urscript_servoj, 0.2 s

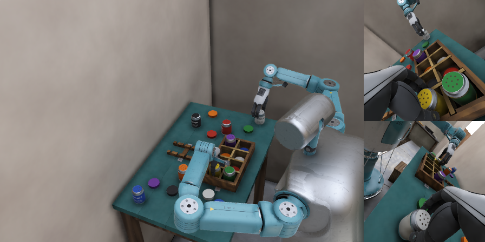R joints 100 75 -78 83 124 -88 -75, 487 -414 912, 0 0 -100, 11 99 0, 46, tips 15 15 125, 21 77 126, 4 75 125. L joints 112 38 -90 113 94 -55 6, 485 42 922, -1 0 -100, -35 94 0, 46, tips 15 -15 125, 21 -77 125, 4 -75 125. Torso joints 178. Base. Camera -55 914 2004, 49 -61 -62, -82 -57 -8
servoj([1.7440, 1.3165, -1.3606, 1.4442, 2.1627, -1.5359, -1.3087]) # right
rq_move(133) # right
set_thumb([0.015, 0.015, 0.125]) # right
set_index([0.021, 0.077, 0.126]) # right
set_middle([0.004, 0.075, 0.125]) # right
servoj([1.9518, 0.6718, -1.5784, 1.9669, 1.6363, -0.9569, 0.1071]) # left
rq_move(132) # left
set_thumb([0.015, -0.015, 0.125]) # left
set_index([0.021, -0.077, 0.125]) # left
set_middle([0.004, -0.075, 0.125]) # left
set_torso([0.178])
set_base([0.000, 0.000, 0.0000])

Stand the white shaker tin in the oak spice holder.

rq_move(171) # right
set_thumb([0.015, 0.020, 0.124]) # right
set_index([0.021, 0.074, 0.125]) # right
set_middle([0.004, 0.074, 0.124]) # right
servoj([1.9658, 0.6714, -1.5676, 1.9638, 1.6484, -0.9713, 0.1155]) # left
rq_move(122) # left
set_thumb([0.015, -0.013, 0.125]) # left
set_index([0.021, -0.080, 0.125]) # left
set_middle([0.004, -0.078, 0.125]) # left
